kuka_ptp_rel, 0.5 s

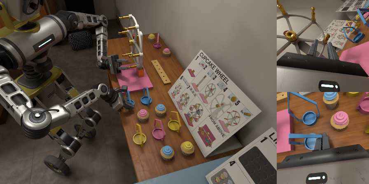R joints 70 19 -98 97 -147 50 -121, 488 68 39, 52 44 -73, 64 -77 -1, 2. L joints -1 70 -63 121 81 75 62, 365 267 137, 92 -15 36, 30 -33 -90, 32. Torso joints 341. Base. Camera 786 -503 768, -30 65 -70, 91 41 0

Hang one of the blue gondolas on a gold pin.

R: PTP_REL {A1 3.68, A2 0.72, A3 1.45, A4 3.22, A5 4.15, A6 2.90, A7 -0.68}
R: GRIP(0.0)
